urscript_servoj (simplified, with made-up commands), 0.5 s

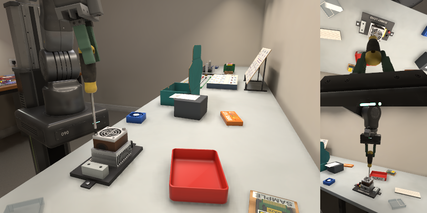R joints 12 15 92 9 67 -56, 456 -120 1064, 14 12 -98, -64 76 0, 31. Torso joints 438. Camera 853 -383 1089, -60 75 -29, 78 62 -1
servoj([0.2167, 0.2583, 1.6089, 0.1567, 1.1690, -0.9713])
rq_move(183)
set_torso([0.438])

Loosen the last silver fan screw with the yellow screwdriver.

servoj([0.2275, 0.3299, 1.5287, 0.1767, 1.3558, -2.0094])
rq_move(204)
